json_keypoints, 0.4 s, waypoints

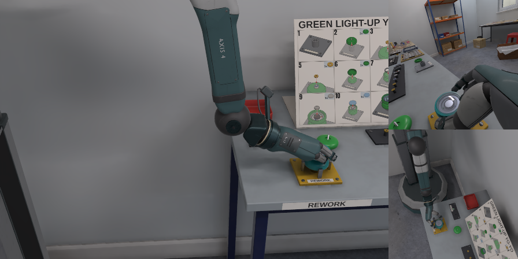R 672 -78 64, 67 43 -61, 54 -84 0, 39, tips 15 9 125, 15 83 125, 7 43 74. Camera 263 -808 627, 14 83 -53, 98 -17 -2
{"arm": {"points": [591.4, -129.4, 137.3, 655.8, -53.2, 64.4, 687.5, -102.4, 64.4], "thumb": [15.3, 9.5, 124.5], "index": [15.4, 83.1, 125.4], "middle": [6.5, 43.1, 74.0]}}

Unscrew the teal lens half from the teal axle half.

{"arm": {"points": [595.1, -128.9, 141.3, 656.4, -54.9, 64.4, 687.1, -100.7, 64.5], "thumb": [15.5, 9.8, 124.5], "index": [15.2, 76.9, 125.4], "middle": [6.5, 43.1, 74.1]}}
